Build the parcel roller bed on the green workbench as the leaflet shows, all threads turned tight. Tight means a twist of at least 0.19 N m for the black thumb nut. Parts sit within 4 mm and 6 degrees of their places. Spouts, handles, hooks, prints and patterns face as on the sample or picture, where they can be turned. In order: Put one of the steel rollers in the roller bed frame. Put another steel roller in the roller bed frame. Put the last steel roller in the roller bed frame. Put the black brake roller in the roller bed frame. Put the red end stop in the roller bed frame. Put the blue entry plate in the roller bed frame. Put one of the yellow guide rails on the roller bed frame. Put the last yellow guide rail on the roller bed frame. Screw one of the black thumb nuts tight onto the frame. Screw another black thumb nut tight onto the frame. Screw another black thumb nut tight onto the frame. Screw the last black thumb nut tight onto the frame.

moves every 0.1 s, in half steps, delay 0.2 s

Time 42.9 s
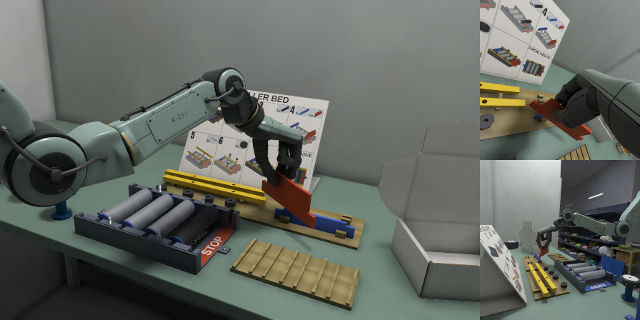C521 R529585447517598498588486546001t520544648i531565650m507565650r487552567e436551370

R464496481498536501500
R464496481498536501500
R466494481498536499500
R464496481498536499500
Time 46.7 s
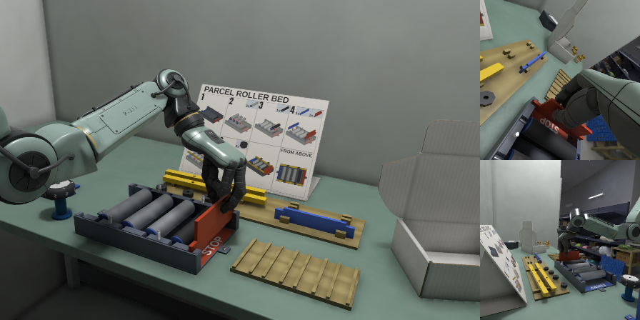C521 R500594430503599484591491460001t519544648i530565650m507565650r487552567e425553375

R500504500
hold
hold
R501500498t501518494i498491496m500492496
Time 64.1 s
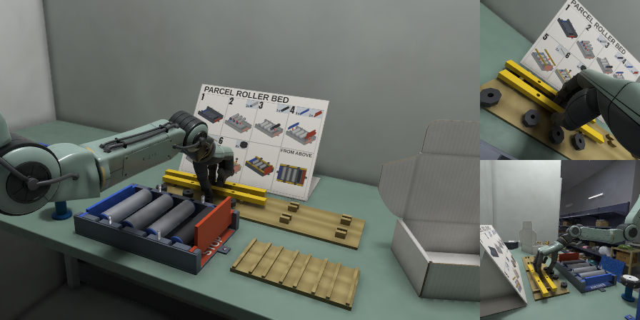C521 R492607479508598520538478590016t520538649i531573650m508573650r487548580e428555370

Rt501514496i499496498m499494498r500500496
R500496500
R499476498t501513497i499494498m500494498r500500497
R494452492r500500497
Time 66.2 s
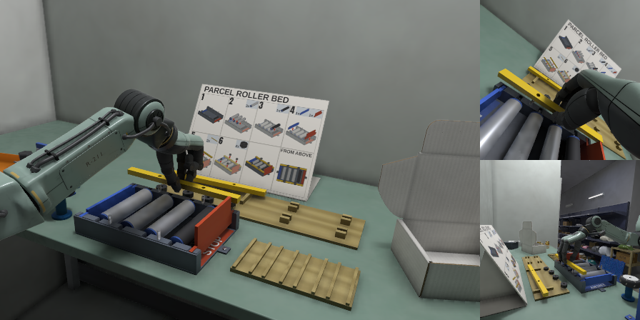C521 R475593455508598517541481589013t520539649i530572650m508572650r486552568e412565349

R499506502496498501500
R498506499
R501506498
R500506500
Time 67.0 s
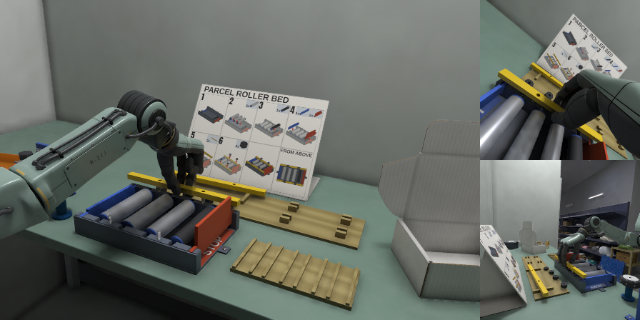C521 R474596455508599514540484590013t520540649i530572650m508572650r486552568e413565350

hold
hold
R500504500
R500510500
R500514500
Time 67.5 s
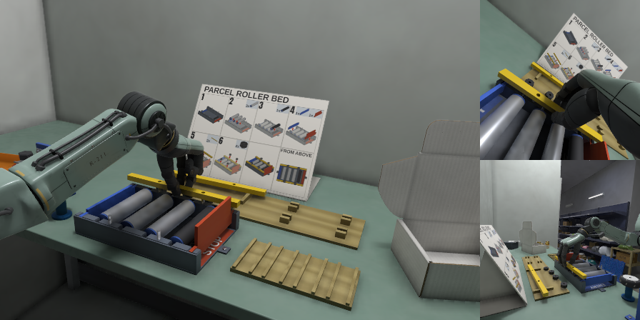C521 R474597455508599514540484590013t520540649i530572650m508572650r486552568e413565350

R500514500
R498510499
R500506500
R500502500
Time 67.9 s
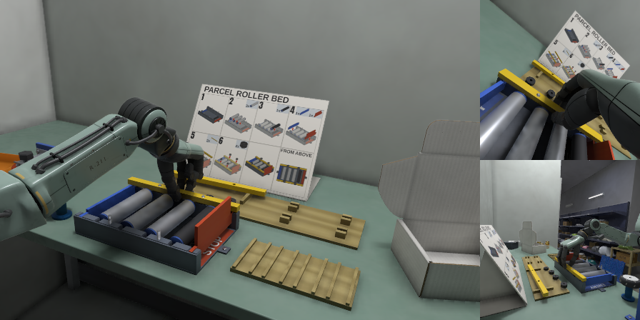C521 R474600455508599514540484590013t520540649i530572650m508572650r486552568e412565350

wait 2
Rt500506498i500497499m500497499
Rt500501500i500500501m500499500
Rt500499500i500501500m500501500
hold
Rt500499500i500501500m500501500
R500498500i500502500m500502500
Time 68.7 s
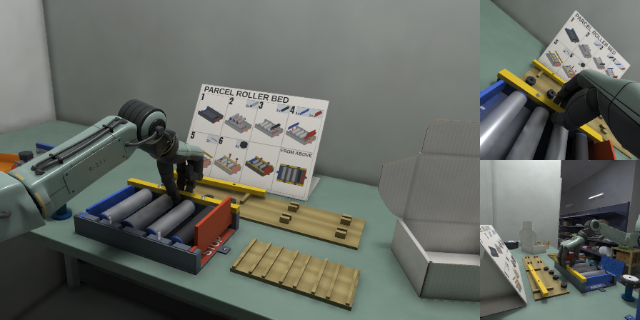C521 R474600455508599514540484590017t520537649i531573650m509573650r486552568e412565350

R500480500t500495500i500505500m500505500r500500501
R503460503t500495500i500505500m500506500r500498505
R517454528501500502500i500504500r500499506
R531462556r500499506
R542480574501498504500r501499506
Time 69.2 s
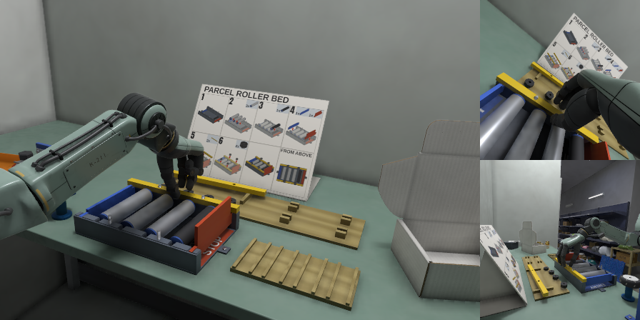C521 R475594456508599514540484590026t519533649i531578650m509579650r486551571e415564353

R549498580502496507500r501498505
R551504580503496505500r500498504
R545506579503496505500r500499502
R539510571503498505500
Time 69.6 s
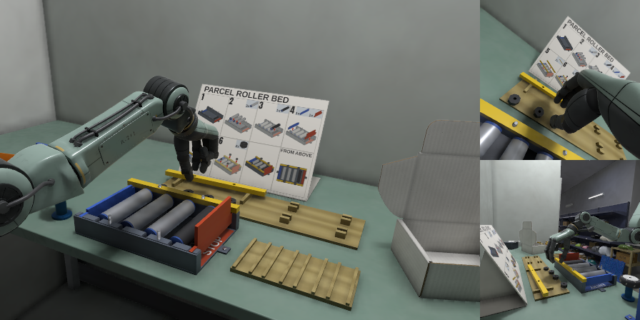C521 R484591472503599515539485591028t519532649i531579650m509580650r487549578e426556368

R534518559503498503500
R521526540
R511530524
R503520509
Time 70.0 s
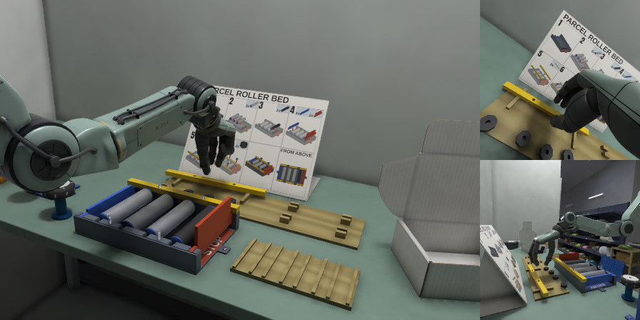C521 R492594487499599515537486592028t519532649i531579650m509580650r487548580e435547380

R499506502502500501500
hold
hold
R501514502
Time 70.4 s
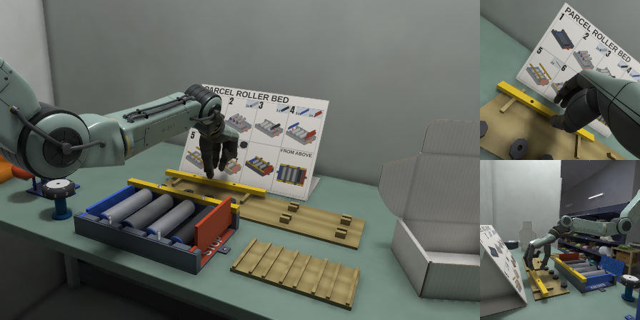C521 R492597489499599516537485592028t519532649i531579650m509580650r487548580e435546381

R502528507
R500534508
R500532506501498498500
R501528504
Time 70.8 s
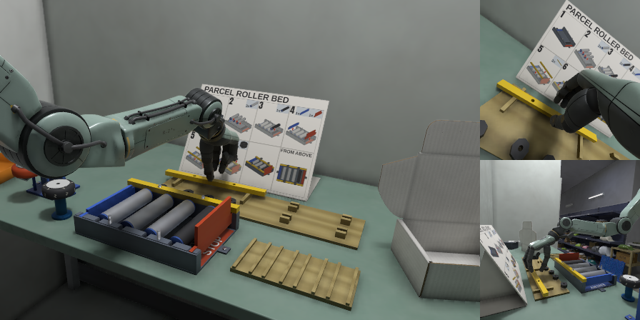C521 R493601490499599516537485592028t519532649i531579650m509580650r487548580e436545382

R499520502
R499510502
R500504500
hold
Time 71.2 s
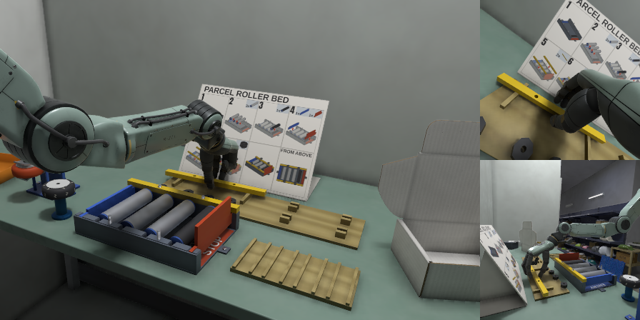C521 R493607491499599517536485592028t519532649i531579650m509580650r487548580e436544383

hold
Rt500505500i500496500m500496500
Rt500507500i500494500m500494500
Ri500494500m500494500
Rt500506500i500494500m500494500
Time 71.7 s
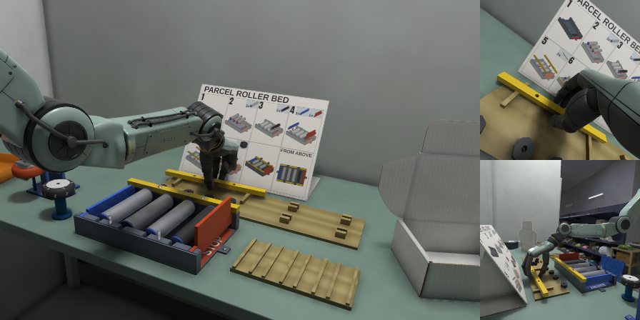C521 R493607491500599517536485592024t520535649i531577650m509578650r487548580e436544383

Rt500506500i500494500m500494500
Rt500502499i500498499m500498499
Rt501507497i499497498m499497498r500500499
Rt501513496i499495498m499496497r500500496
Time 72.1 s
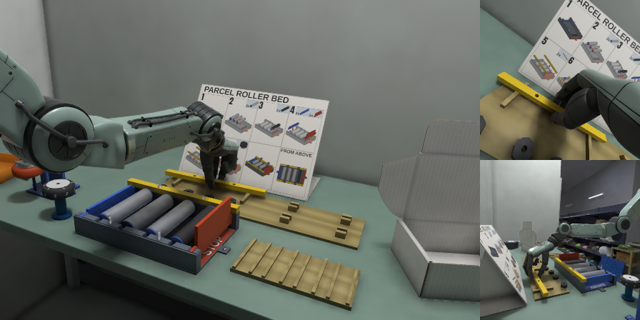C521 R493607491500599517536485592014t519538650i531572651m509572651r487548580e436544383

Rt501515495i499494498m499494497
Rt501514496r500500496
R500486500i499493498r500500497
R500464500r500500497
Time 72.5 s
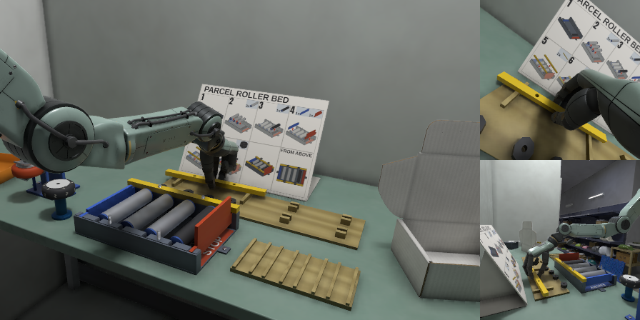C521 R493607491499599517536485592013t519540649i531572650m508572650r487548576e436544383

R499440498r500501497
R494420492
R487420475r500501497
R477438453499502502500
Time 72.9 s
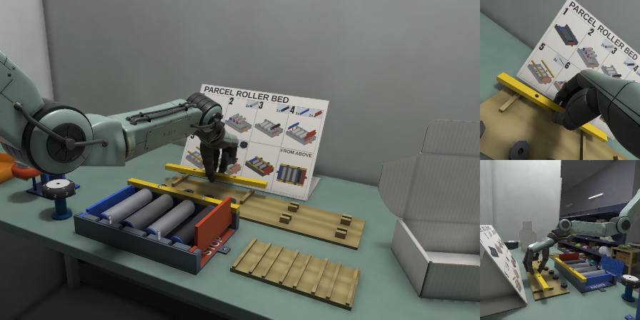C521 R492598490500599517536484592013t519540649i531572650m508572650r487549572e435546381

R468462434r500501497
R461480421
R457494414499502502500
R455500409r500501499
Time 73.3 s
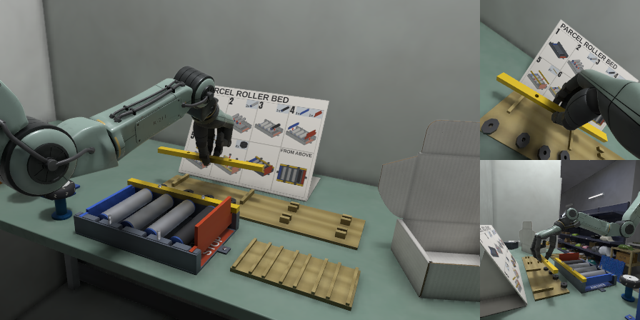C521 R487586479500599517537484591013t519540649i531572650m508572650r487550568e429554371

R455502409498502501500
R455502409
R455502409
R455502409498500501500
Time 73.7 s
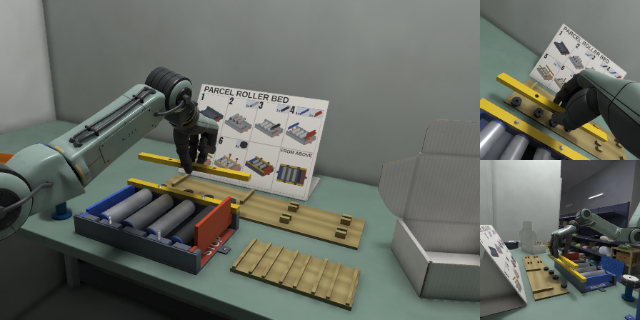C521 R478585459500599517539484591013t519540649i531572650m508572650r487551567e418563355

R455502409498502501500
R455500409
R455502409
R456504411498500501500
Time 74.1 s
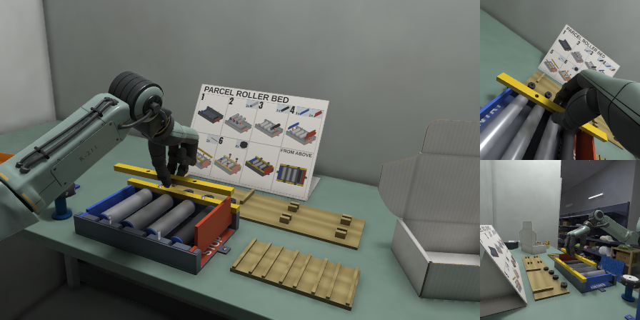C521 R468585439500599517540485590013t519540649i531572650m508572650r487551567e406567339

R458508418498502501500
R466516433
R474526448
R486532471
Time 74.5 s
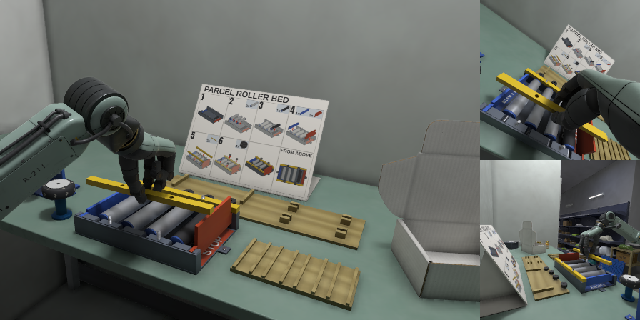C521 R459586421500599516541485590013t519540649i531572650m508572650r487551567e393568325

R495530488
R499518498
hold
hold
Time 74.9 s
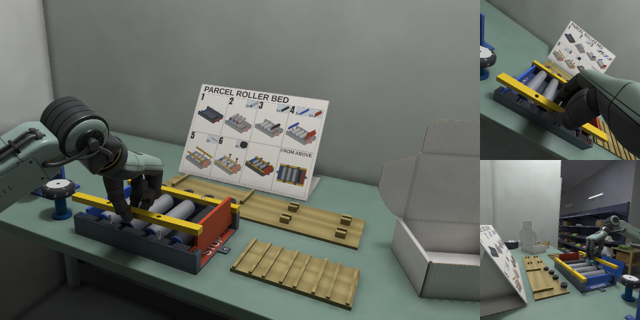C521 R457593415500599516541486590013t519540649i531572650m508572650r487551567e389567321

R500504500497502503500
R500510500
R500510500
R500508500499500502500
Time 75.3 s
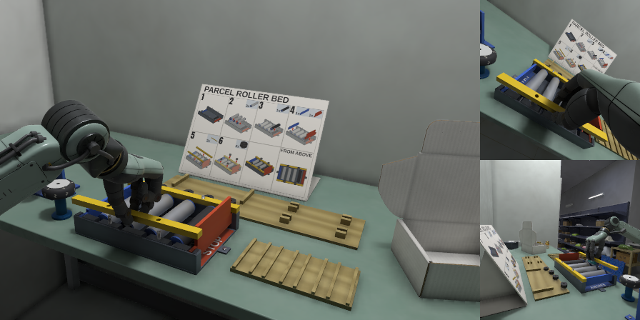C521 R457594415498599515542488590013t519540649i531572650m508572650r487551567e389567322

R500506500
R500504500
R500504500
R500506500
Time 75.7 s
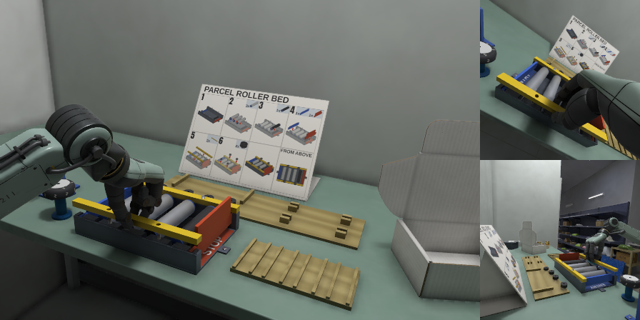C521 R457596415497599514542488590013t519540649i531572650m508572650r487551567e389567322

hold
hold
hold
R500504500
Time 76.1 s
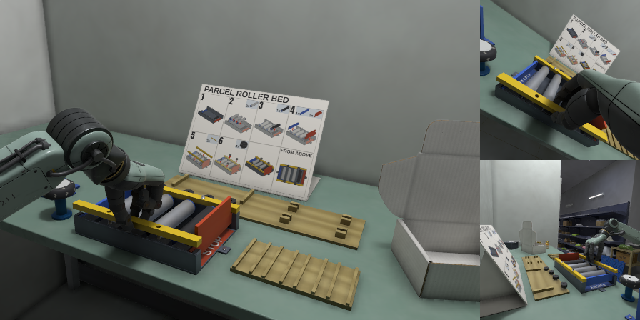C521 R457597415497599514542488590013t519540649i531572650m508572650r487551567e389567322

R500510500
R500514500
R500512500
R500510500
R501506498
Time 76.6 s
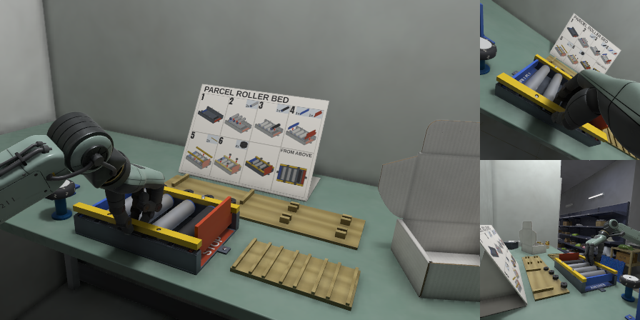C521 R457599415497599514542488590013t519540649i531572650m508572650r487551567e388567321

R501504498
hold
hold
R501490498
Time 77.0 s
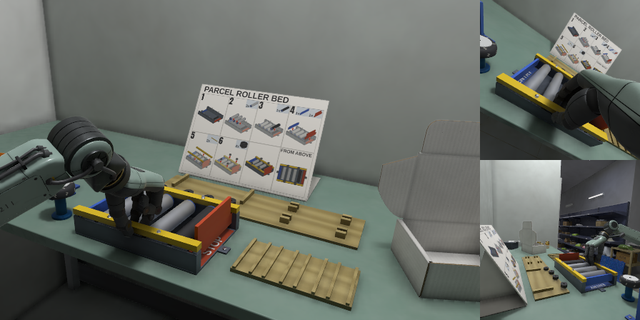C521 R457600415498599515542488590013t519540649i531572650m508572649r487551567e388567321

R501476498
R500466500
R500468500
R500480500
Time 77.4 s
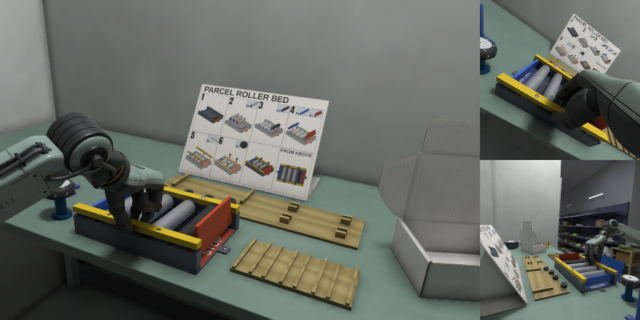C521 R457596415498599514542488590013t519540649i531572650m508572650r487551567e389567322

hold
hold
hold
R500504500
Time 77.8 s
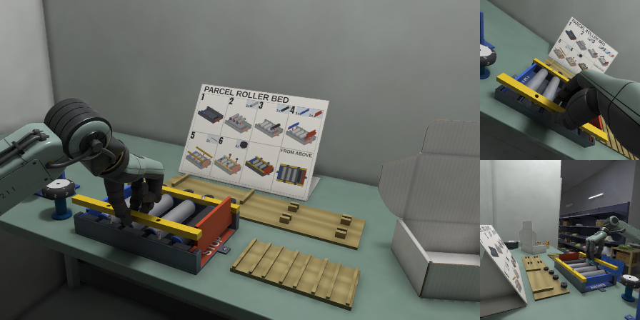C521 R457593415497599514542488590013t519540649i531572650m508572650r487551567e390567322

R501508502
R501510502
R501506502t502513496i498492497m500495498
R498504499
hold
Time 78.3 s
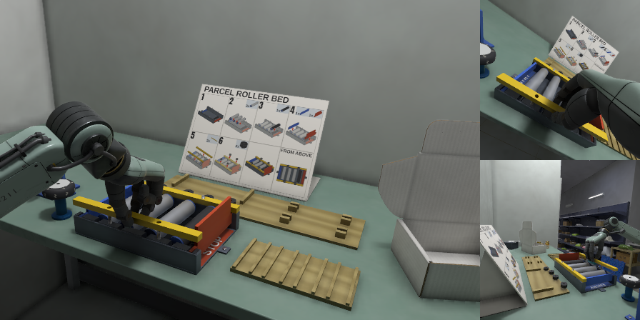C521 R457595415497599514542488590013t519540649i531572650m508572650r487551567e390567322

R499500498
R499500498
R501500498
R504500499
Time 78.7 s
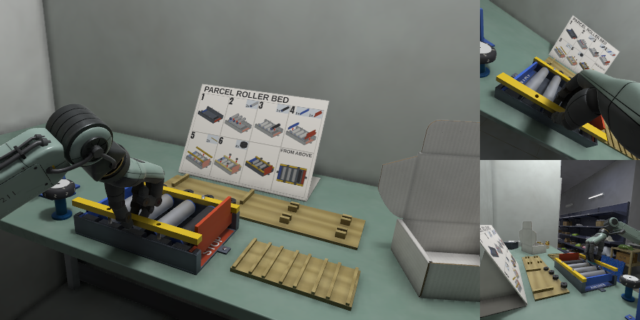C521 R457595415497599514542488590013t519539649i530571650m508572650r487551567e389567322

R503500503
hold
R498500501
R496500499
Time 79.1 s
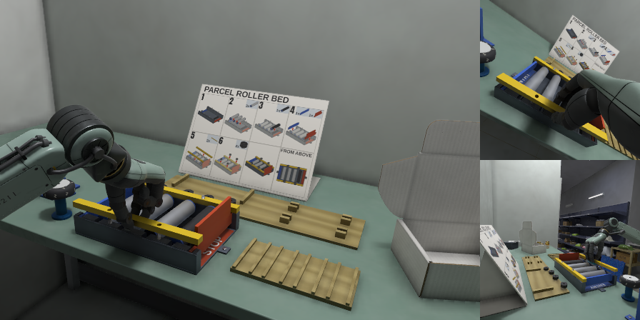C521 R457595415497599514542488590013t519539649i530571650m508572649r487551567e390567322

hold
R499500498
R502502499
hold
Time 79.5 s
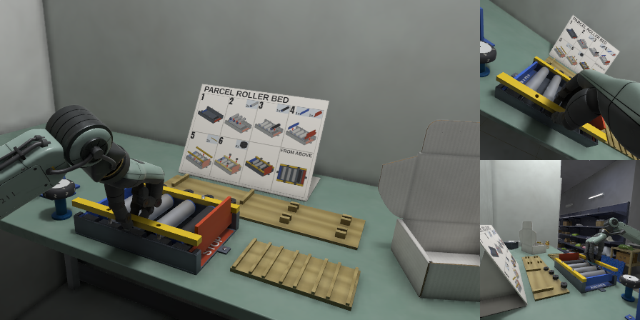C521 R457596415498599514542488590013t519539649i530571650m508572649r487551567e389567322

R502502501
R500502500
R498502499
hold
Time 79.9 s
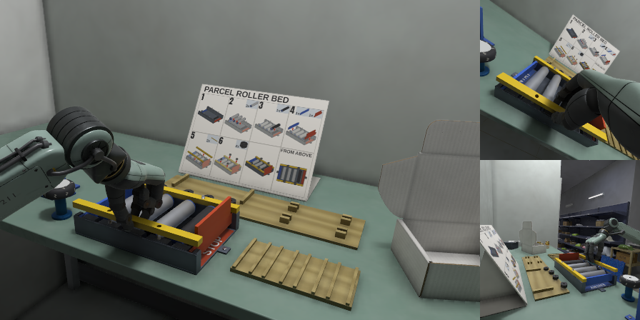C521 R457596415497599514542488590013t519539649i530571650m508572649r487551567e389567322

hold
hold
R500504500
R500510500
R500514500
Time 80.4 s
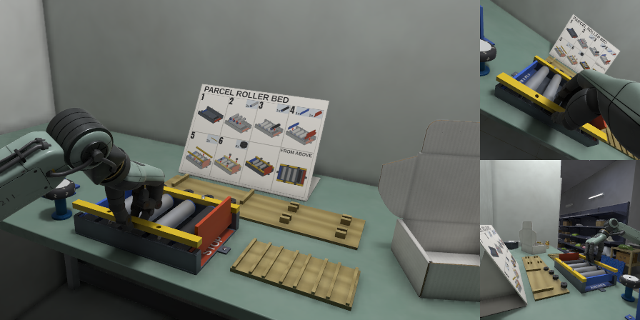C521 R457597415498599514542488590013t519539649i530571650m508572649r487551567e389567322

R500512500t502514496i499493498m500495499
R500510500
R500506500
hold
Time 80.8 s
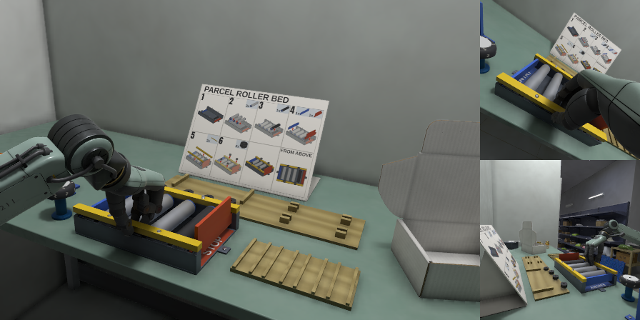C521 R457599415497599514542488590013t519539649i530571650m509572650r487551567e388567321

hold
Rt501511497i499495498m499496498
Rt500504499i500498499m500499499
Rt500499500i500501500m500501500
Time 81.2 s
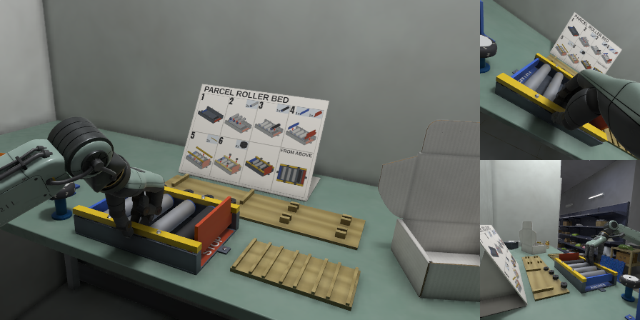C521 R457600415497599514542488590013t519539649i530572650m509572650r487551567e388567321

hold
Ri500501500m500501500
Rt500500499i500501500m500502501
R501486498t500498500i500504500m500504501
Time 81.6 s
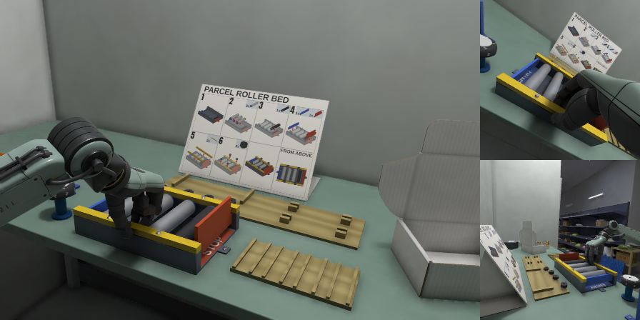C521 R457600415497599514542488590016t519537649i530573650m509573650r487551567e388567321

R501468496t500495500i500507500m500508501r500499504
R502454494t500496500i500505500m499506500r500497507
R502448494i500502500m499502499r500497508
R501450496499500502500t501500500r500499507
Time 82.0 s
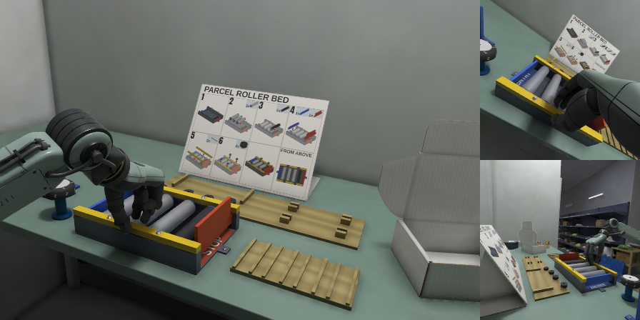C521 R457594414498599514542488590026t519533649i530579650m509579650r487550571e389567322

R501458498r500500505
R501476498
Rr500500502
hold
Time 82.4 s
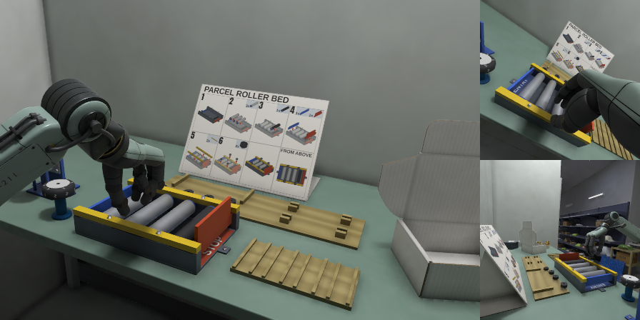C521 R457585413497599514542489590026t520533649i530579650m508579650r487548579e392568324

hold
Rt500499500i500502501m500499500
Rt500489502i499514503m499491495
Rt499473503i496529503m499478474
Rt500463500i493535499m499477455
Rt500466496i494529496m499486452
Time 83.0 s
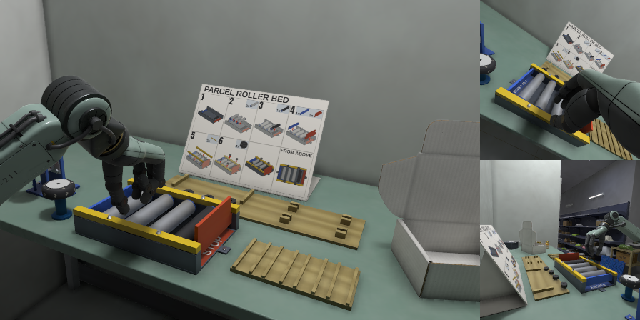C521 R457585413497599514542489590035t519526650i530589652m508572646r487548580e392568325

Ri495519496m501496469
Ri495508497m502498490
Rm501500496
hold
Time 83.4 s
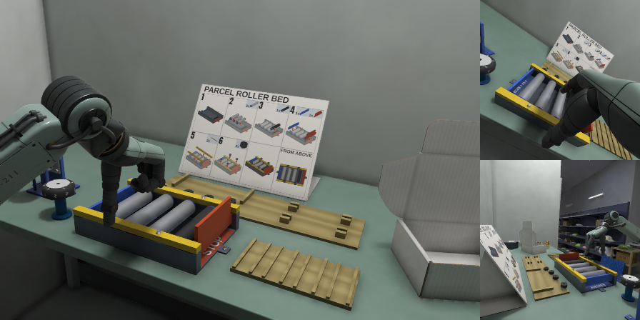C521 R457585413497599514542489590080t519488648i523624649m507553592r487548580e392568325

Rt500502501i499499500
R505500516t500509501i499496500
R513500540500496500500t501512501i500494500
R522502565496490499500t501512501i500494499
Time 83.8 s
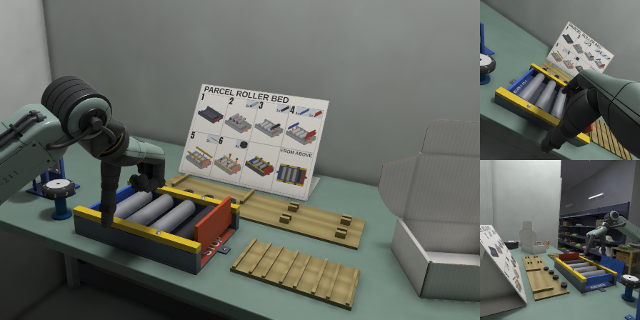C521 R457585414497599514542489590079t519488648i520619650m508553590r487548580e393568325

R530508587494482498500i500494499
R535510598494478498500t500504498i500493499
R536512601494476498500t499503498i500492500
R535512603493474496500t499506499i500490500
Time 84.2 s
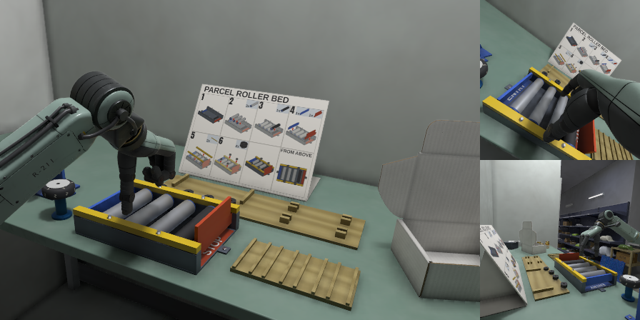C521 R462586429496599510533491594060t520502650i519610650m508553590r487548580e407567339

R535512603495474496500t500508500i500490500
R534512600495476496500t500510500i500490500
R533512598495476494500t500511500i500490500
R531516591497478495500t500511500i500490500
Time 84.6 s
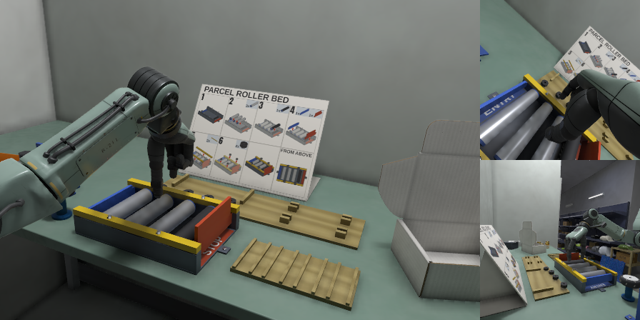C521 R470589452497600504514497599046t519509649i520597650m508553590r487548580e422561359

R527524582497480495500t500511500i500495500
R521534561499486498500t500499500
R513540533501494498500t500502500i500494499m500500499r500500499
R505534512t500499500i500498500m499500500r500500501
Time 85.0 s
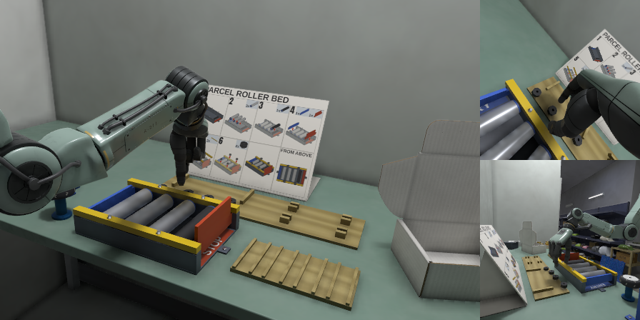C521 R476594471499600499498501600028t519523649i520587650m508553590r487548580e431551374

R501516502t500505500i500499500r500500501
Rt500505500m500500501
R501502498t500502500i500498500r500500499
Rt501505499i501493499m500500498r500500498
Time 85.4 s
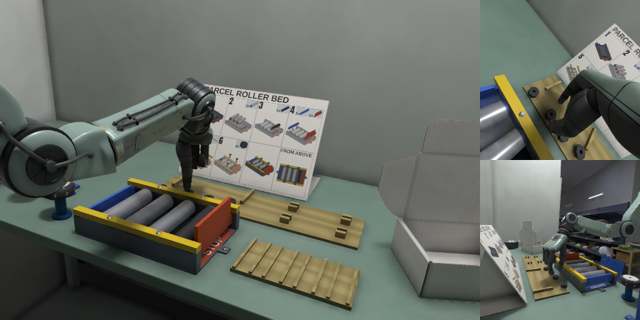C521 R477599474500600500497500600026t519523649i520585650m507553589r487548580e432551375

Rt500501500i499500500m500500499r500500499
R498502499t500501500i499502500m500500501
R498518499m500500501r500500501
R500536500
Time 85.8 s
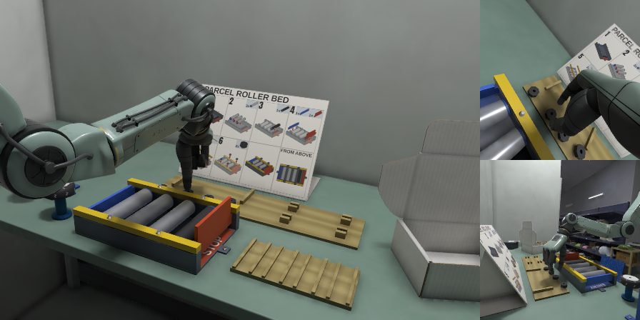C521 R477600474500600500497500600021t520527648i520583650m508552589r487548579e432551375

R500540500i500501500
R500532500
R500518500
hold
